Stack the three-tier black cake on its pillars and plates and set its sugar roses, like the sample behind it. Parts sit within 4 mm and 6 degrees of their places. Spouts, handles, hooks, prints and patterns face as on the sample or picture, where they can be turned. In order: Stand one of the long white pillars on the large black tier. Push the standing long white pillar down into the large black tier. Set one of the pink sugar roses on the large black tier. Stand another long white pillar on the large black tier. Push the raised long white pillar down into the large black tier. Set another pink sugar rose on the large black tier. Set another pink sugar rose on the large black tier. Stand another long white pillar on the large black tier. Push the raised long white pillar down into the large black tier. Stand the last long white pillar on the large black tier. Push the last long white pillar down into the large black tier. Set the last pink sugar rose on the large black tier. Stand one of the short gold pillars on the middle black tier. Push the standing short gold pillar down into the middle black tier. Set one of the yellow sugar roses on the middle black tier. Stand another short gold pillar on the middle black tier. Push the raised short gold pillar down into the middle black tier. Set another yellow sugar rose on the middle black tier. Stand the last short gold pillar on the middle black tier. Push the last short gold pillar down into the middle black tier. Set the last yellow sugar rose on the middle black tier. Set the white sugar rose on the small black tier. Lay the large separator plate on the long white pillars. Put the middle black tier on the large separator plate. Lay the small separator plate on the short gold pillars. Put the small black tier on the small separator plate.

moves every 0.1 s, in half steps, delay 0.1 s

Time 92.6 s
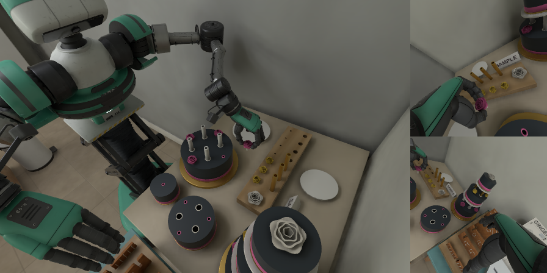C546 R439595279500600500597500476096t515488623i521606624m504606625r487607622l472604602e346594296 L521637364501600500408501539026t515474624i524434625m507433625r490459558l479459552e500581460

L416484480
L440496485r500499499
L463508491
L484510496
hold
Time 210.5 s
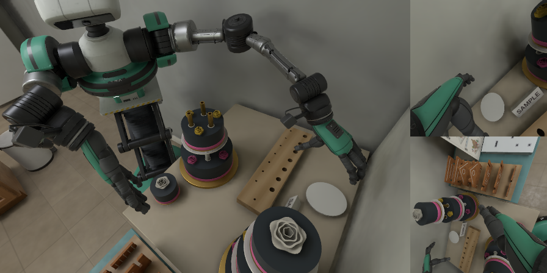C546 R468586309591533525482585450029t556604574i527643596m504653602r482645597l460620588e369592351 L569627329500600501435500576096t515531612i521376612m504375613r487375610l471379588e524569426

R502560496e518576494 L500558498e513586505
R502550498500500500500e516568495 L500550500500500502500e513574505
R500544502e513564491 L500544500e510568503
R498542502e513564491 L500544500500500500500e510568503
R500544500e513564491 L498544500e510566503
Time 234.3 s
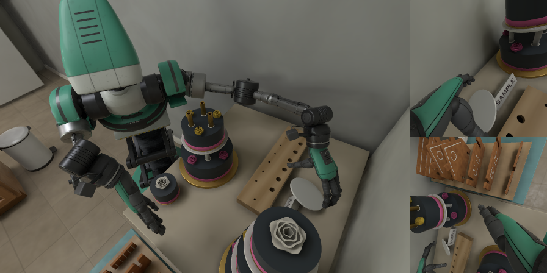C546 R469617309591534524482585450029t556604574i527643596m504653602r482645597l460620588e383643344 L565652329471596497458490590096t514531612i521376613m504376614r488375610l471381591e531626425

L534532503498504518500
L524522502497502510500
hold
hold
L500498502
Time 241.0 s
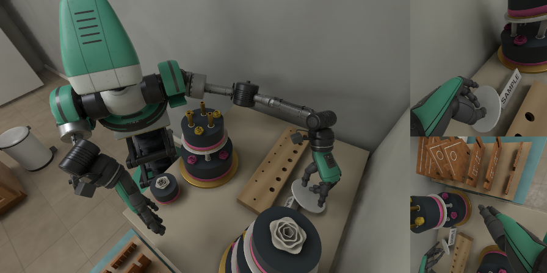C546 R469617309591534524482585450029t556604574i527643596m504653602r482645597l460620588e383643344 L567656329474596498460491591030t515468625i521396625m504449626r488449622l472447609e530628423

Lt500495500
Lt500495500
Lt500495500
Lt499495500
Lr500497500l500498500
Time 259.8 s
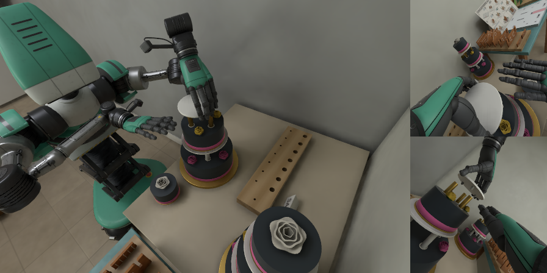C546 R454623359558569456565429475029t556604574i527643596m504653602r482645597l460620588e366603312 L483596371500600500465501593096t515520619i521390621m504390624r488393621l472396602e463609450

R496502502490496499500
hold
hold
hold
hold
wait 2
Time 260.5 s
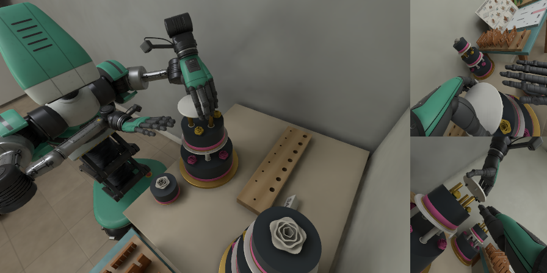C546 R453623359560564452566426483029t556604574i527643596m504653602r482645597l460620588e366603311 L483596371500600500464501593096t515520619i521390621m504390624r488393621l472396602e463609450

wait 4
L500500500500492500500
L502500502500484500500
L502500502502476500500
L502498502502470500500
L502498500500466500500
L504498502500464500500
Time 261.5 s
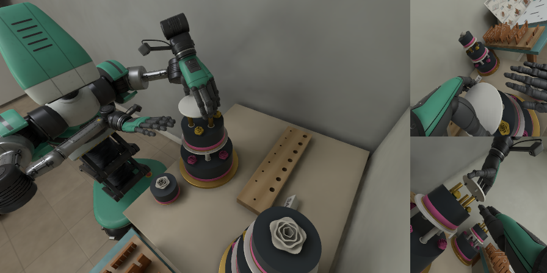C546 R453623359560564452566426483029t556604574i527643596m504653602r482645597l460620588e366603311 L484596371500600500450500587096t515520619i521390621m504390624r488393621l472396602e462608450

L504500502500464500500
L502500502500464498500t499492502i498509503m501507501r501502501e498488502
L502500502502464498500e498480502
L502498504502464500500e497472506
L504500502500466500500e497472506
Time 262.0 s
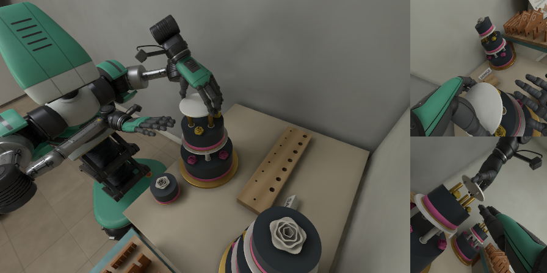C546 R453623359560564452566426483029t556604574i527643596m504653602r482645597l460620588e366602311 L485596372501600500425500567096t515519619i520390621m504390624r488393622l472396602e462606450

L504498502500468500500e495470509
L502500502500476500500
L502498502500484500500e496482504
L500500502500492500500
L500498502
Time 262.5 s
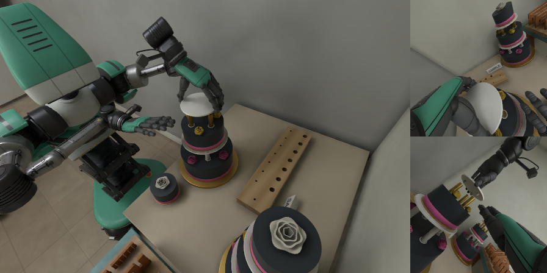C546 R453623359560564452566426483029t556604574i527643596m504653602r482645597l460620588e366603311 L486597372500600500412500547096t515519619i520390621m504390624r488393622l472396602e461600451

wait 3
Lt498493502i500510503
hold
hold
L498508500
L496516500500498500500
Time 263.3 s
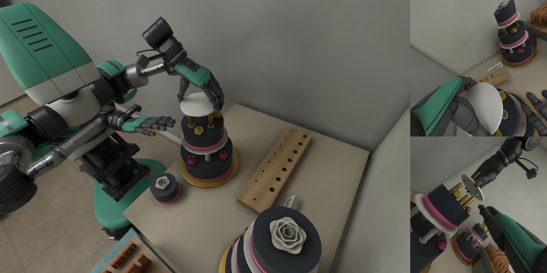C546 R453623359560564452566426483029t556604574i527643596m504653602r482645597l460620588e366603311 L486597372500600500411500546096t515520619i521390622m504390624r488393622l472396602e461599452

L496520500
L498518500
L500516500
L500514500
hold
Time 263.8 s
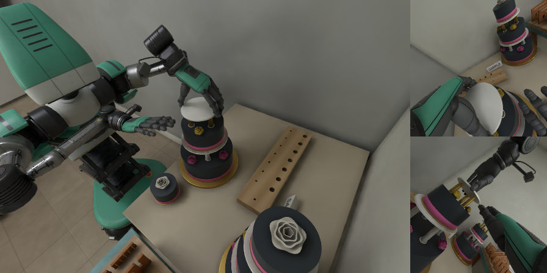C546 R453623359560564452566426483029t556604574i527643596m504653602r482645597l460620588e366603311 L486601372500600500411500545096t515520619i521390622m504390624r488393622l472396602e462602453

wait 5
R500498502
hold
hold
hold
Lt499496501i500505502m500503501r500501500
Lt501500500i500500501m500500501r500500501
Lt500501499i500499499m500499499r500499500l500499499
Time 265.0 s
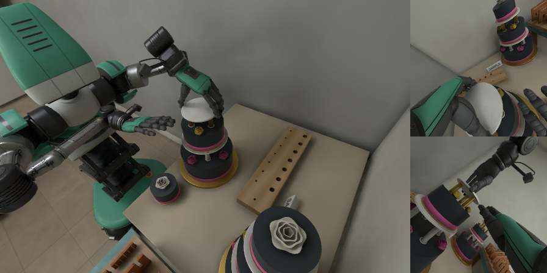C546 R453623359560564452566426483029t556604574i527643596m504653602r482645597l460620588e366603311 L486602372500600500411500545096t515520619i521390622m504390624r488393622l472396602e462602453

Lt500502499i500499499m500499499r500498499l500498499
Lt499502498i500499498m500498498r500498498l500497498
Lt499503499i500497498m500497498r500497498l500497498
Lt500507496i500491494m500490493r500487492l501492494
Lt498508495i500489492m500489492r500484489l499488491
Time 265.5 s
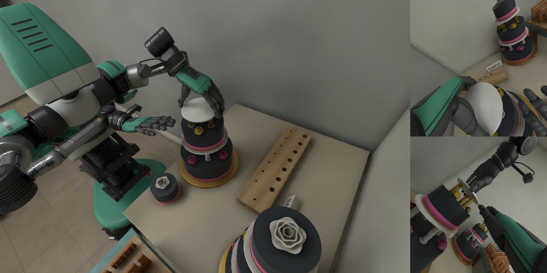C546 R453623359560564452566426483029t556604574i527643596m504653602r482645597l460620588e366603311 L486602372500600500411500545096t515523617i521387620m504387622r488390620l472394601e462602453

L498500500m500490492r499487491
Lt500503497m500495496r499494495l499494495
Li500498499l499496496
Ll500496496
L500490502
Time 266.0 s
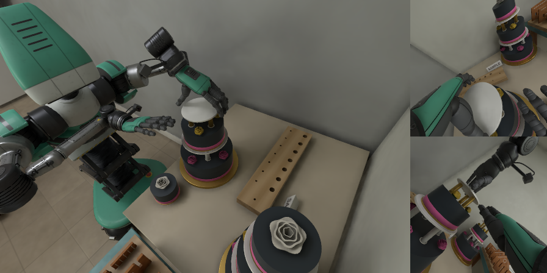C546 R453623359560564452566426483029t556604574i527643596m504653602r482645597l460620588e366603311 L486602372500600500411500545096t514531612i521376612m504375613r487375610l471381591e462603453

L500476500
L500466500
L498466500
L498476500
L500488500
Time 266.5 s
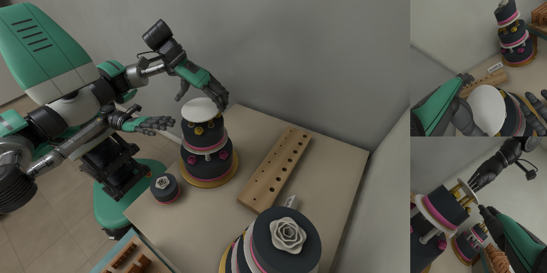C546 R453623359560564452566426483029t556604574i527643596m504653602r482645597l460620588e366603311 L486597372500600500411500545096t515531612i521376612m504375613r487375610l471379588e461600452

hold
hold
hold
hold
R498480500 Lt500494504i500506504m500505504r500507505l501505505
R498458500 Lt500489507i500511508m500511508r500512508l501510509
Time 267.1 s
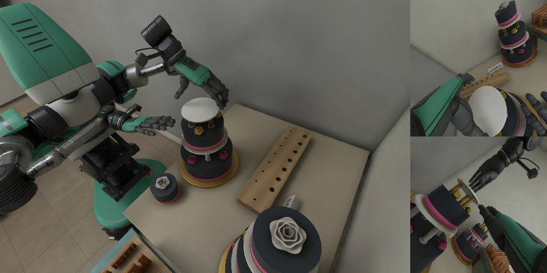C546 R453623359560564452566427483029t556604574i527643596m504653602r482645597l460620588e366603311 L486595372500600500411500545096t515531612i521376612m504375613r487375610l471379589e461599451

R494432503e492470503 Lt500488507i500512508m500512508r500512508l501511510
R492416505e490460505 Li500505504m500505504r500505503l500504504
R487404509e491454509 Li500504503m500504503r500503502l500503502
R483400514e493456511 Lt500498501
R478402518e495458513 Lt500498501i500506503m500505502
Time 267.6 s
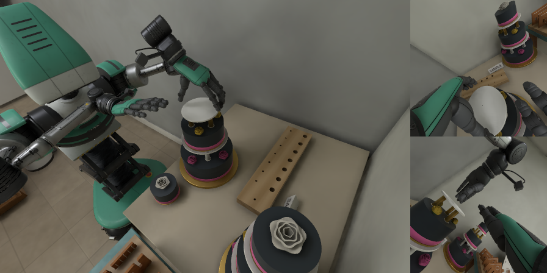C546 R451604360560564452566427483029t556604574i527643596m504653602r482645597l460620588e364595312 L486595372500600500411500545096t515518620i521387621m504387622r487387618l472391599e461599451

R474404521e493460513 Lt500506497i500501500m500501500
R470410523e492454517 Lt501500500i500501500
R470424521 Lt500499500i500498499l499496497
R475438516
R481460514 L500496498500502500500t500499501
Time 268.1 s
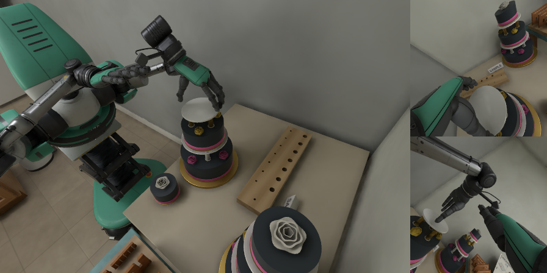C546 R445582365560564452566426483029t556604574i527643596m504653602r482645597l460620588e362584316 L486595372500600500411500545096t515518620i521390622m504389622r488388619l472393601e461599451

R491480509 L499484492500506500500
L502474482500510500500
L504488459500514500500
L508510437500516500500
L512536416500520498500
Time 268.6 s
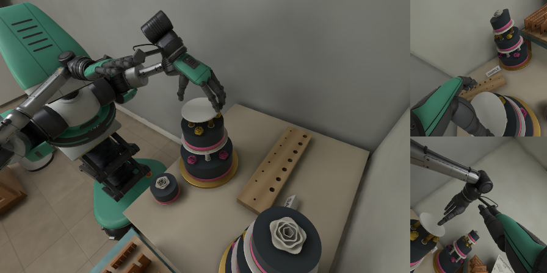C546 R443578367560564452566426484029t556604574i527643596m504653602r482645597l460620588e362582317 L486593366500600501414500552096t515518620i521389621m504389622r488388619l472393600e460597447

L513550404500522498500e491512445
L511560401498526500500e489514445
L507560401498528500500
L497564408498532498500
L484574417498536498500
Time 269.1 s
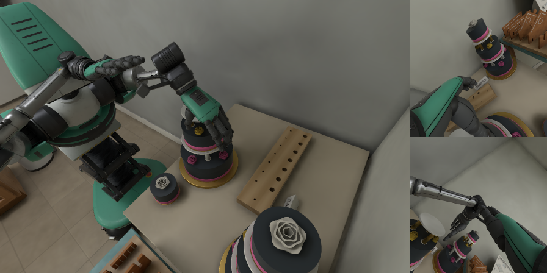C546 R443578367560564452566426484029t556604574i527643596m504653602r482645597l460620588e362582317 L489605342500600501428499569096t515518620i521389621m504388622r488388619l472393600e457599433

L468576435498540500500
L452576454498540500500
L434572480498540500500
L420572501498538500500
L411566520498536500500e521552548
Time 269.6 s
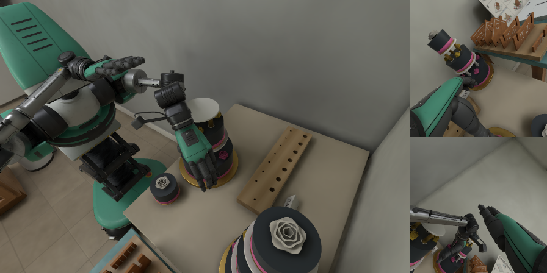C546 R443578367560564452566426483029t556604574i527643596m504653602r482645597l460620588e362582317 L478624330500600500456500590096t515518620i521389621m504388622r488388619l472393600e457610427

L407562533500532500500e519546552
L405558539500528502500e515542551
L405558541500524502500
R498498500 L415562538500522502500
L427566535502520502500
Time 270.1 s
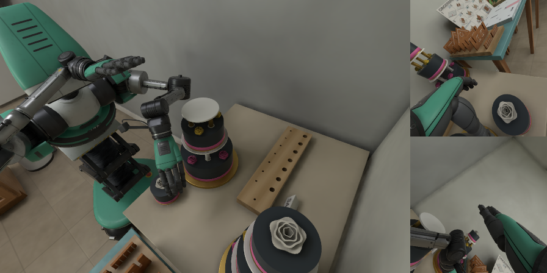C546 R443578367560564452566426484029t556604574i527643596m504653602r482645597l460620588e362582317 L454640338501600499480501598096t515518620i521389621m504388622r488388619l472393600e461623440

L452562525502516502500
L475548512500510502500
L492528505
L498510500500502500500
L500500500
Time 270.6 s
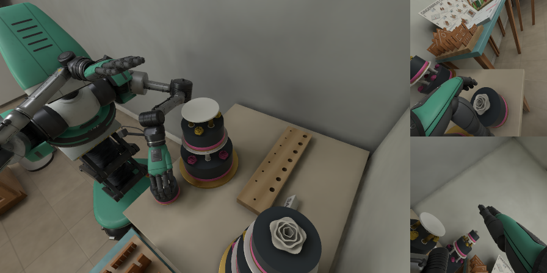C546 R443578367560564452566426483029t556604574i527643596m504653602r482645597l460620588e362582317 L446652343500600499490501599096t515518620i521389621m504388622r488388619l472393600e461631446

hold
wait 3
L498512496
L495524494502500502500
L495530494
L498524496
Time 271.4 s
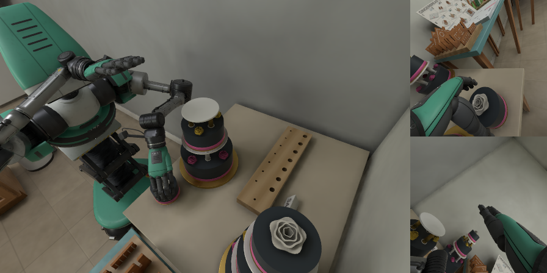C546 R443578367560564452566426484029t556604574i527643596m504653602r482645597l460620588e362582317 L446655342500600500490500599096t515518620i521389621m504388622r488388619l472393600e460632446

L498516500
hold
hold
L500498500
Lt500496502i500503502m500503502r500503502l500505503
Lt500494503i500505503m500505503r500505503l500506504
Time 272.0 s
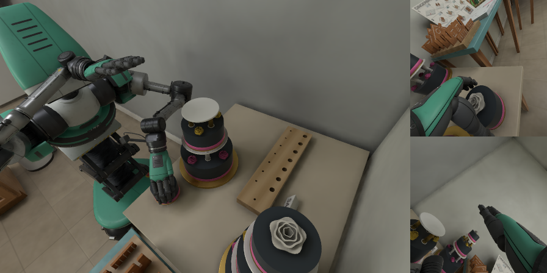C546 R443578367560564452566426484029t556604574i527643596m504653602r482645597l460620588e362582317 L445658342499600501490499600096t515518620i521389621m504388622r488388619l472393600e460633446

Li500506503r500505503
Lt500494502i500507502m500506501r500506501l500505502
Lt500495501m500506500r500506500l500504502
Lt500497501i500503501m500505500r500505500l500502501
Li500506500m500505500r500505500l499496498
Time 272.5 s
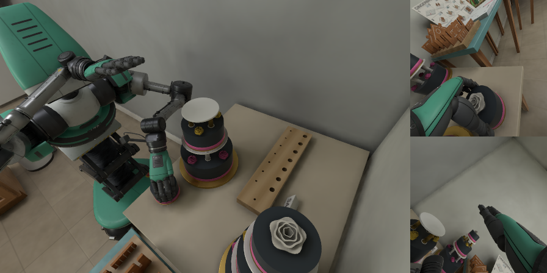C546 R443578367560564452566426484029t556604574i527643596m504653602r482645597l460620588e362582317 L445658341499600501490499599096t515510624i521397625m504396625r488396621l473402606e460633446

Lt500495500i500507500m500506500r500506500l500499499
Lt500498500i500501500l500501501
Lt500495501i500501500m500501500r500505500l500499500
Lt499489503i500506502m500502501l500503502
Lt500481504i499510502m500504501l500504502
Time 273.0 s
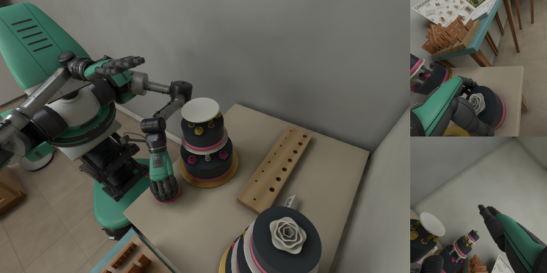C546 R443578367560564452566426483029t556604574i527643596m504653602r482645597l460620588e362582317 L445658342499600501490499600093t516509624i521400625m504401625r488404621l472401605e460633446

Lt500480504i499510502m500506501
Lt500481503i499511502m500506500r500501500
Lt500483502m500507500r500504500
Lt500484502
Li500512502r500504501
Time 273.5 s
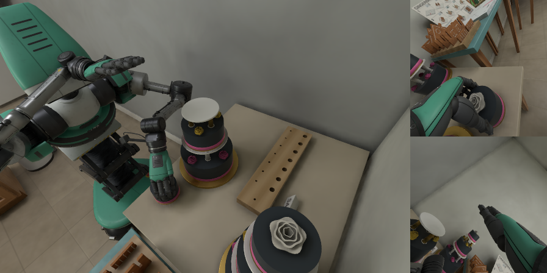C546 R443578367560564452566426483029t556604574i527643596m504653602r482645597l460620588e362582317 L445658341499600501490499599088t515504625i521401626m504401625r488405621l472405607e460633445

hold
hold
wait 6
L500496500
L500492500
L500486498
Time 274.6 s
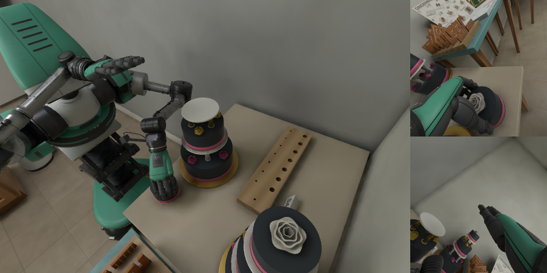C546 R443578367560564452566426484029t556604574i527643596m504653602r482645597l460620588e362582317 L445658342499600500490499599085t515504625i521404626m504403626r488408622l472405607e460633446

L500482498
L498484500t498485502i500509501
L498488502
hold
L500494500
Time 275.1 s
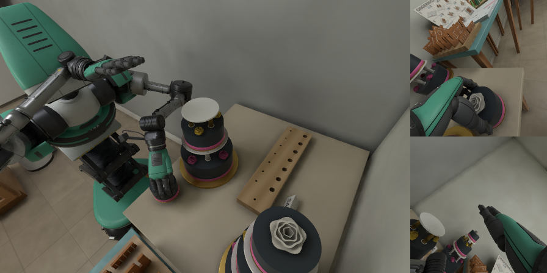C546 R443578367560564452566426484029t556604574i527643596m504653602r482645597l460620588e362582317 L445656341500600501490499600085t514504625i521404626m504403626r488407622l472405607e460632445

hold
Lt501485502
hold
hold
R494478501
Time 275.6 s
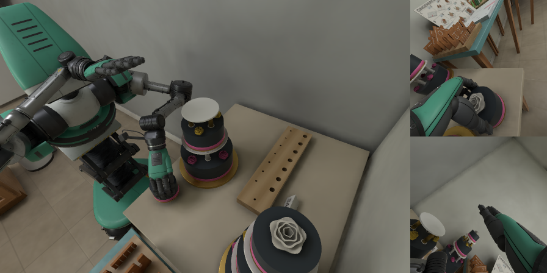C546 R443578367560564452566426484029t556604574i527643596m504653602r482645597l460620588e362582317 L445655341499600501490499599085t515504625i521404626m504403626r488407622l472405607e460632445

R486456497
R463436493
R443430487502500500500
R428430485e457476488
R426440485e455478488
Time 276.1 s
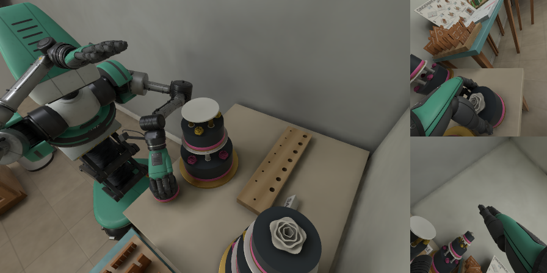C546 R435565365560565452566427483029t556604574i527643596m504653602r482645597l460620588e359579317 L445655341499600501490499600085t515503625i521404626m504403626r488407622l472405607e460632445

R441456487e463484491 Le502492502
R459470492 L500496500
R480482498 L500488500
R492494501 L500480500
L500462500
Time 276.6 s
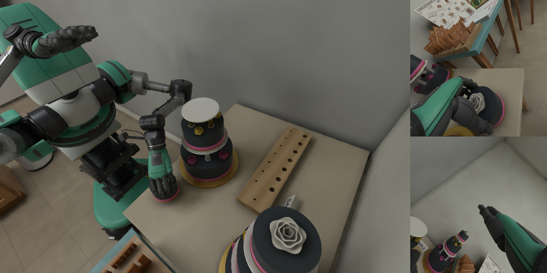C546 R424557362560565453566427483029t556604574i527643596m504653602r482645597l460620588e351575315 L445654341499600501490499599085t515503625i521404626m504403626r488407622l472405607e461631445

L500444500
L502418500
L504396500
L506384499
L510382499e498438474
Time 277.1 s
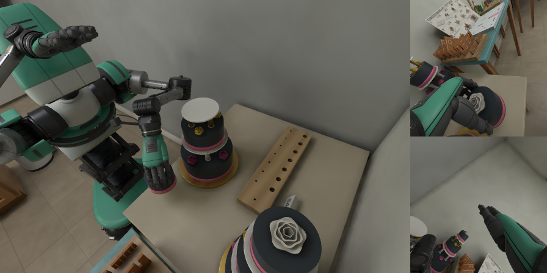C546 R424557362560565452566427483029t556604574i527643596m504653602r482645597l460620588e351575315 L446636341499600501490499599085t515503625i521404626m504403626r488407622l472405607e461624441

L518382498e493436472
L524384500e492436475
L530386499e487438473
L540392498e483438473
L556398497e479438474
